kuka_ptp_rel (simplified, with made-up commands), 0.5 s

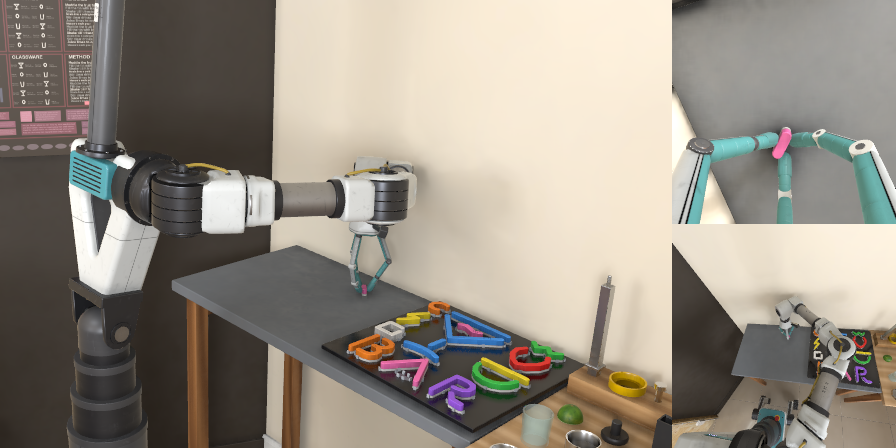R joints 95 29 -97 70 -89 82 89, 651 -110 17, 0 -1 -100, -67 74 -1, 14, tips 0 -13 199, 10 7 199, -13 8 199. Torso joints 267. Base. Camera -766 -1399 833, 67 66 -32, 71 -70 5

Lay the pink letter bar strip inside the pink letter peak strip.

PTP_REL {A1 1.66, A2 1.19, A3 0.60, A4 1.62, A5 0.80, A6 1.77, A7 -0.22}
GRIP(2.5)
SET_thumb({thumb_x 0.0, thumb_y 8.2, thumb_z -4.1})
SET_index({index_x -5.9, index_y -7.8, index_z -4.0})
SET_middle({middle_x 6.9, middle_y -7.6, middle_z -4.4})
